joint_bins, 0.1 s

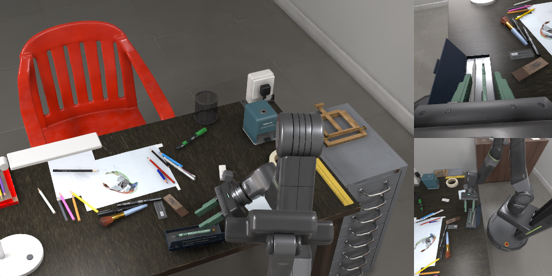R joints -21 35 117 -119 -67 -150, 301 317 812, -48 67 -56, 82 58 0, 41. Torso joints 289. Camera -790 -95 2129, 71 26 -65, 37 -93 3

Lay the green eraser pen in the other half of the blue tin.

134 122 124 121 120 134 148 128
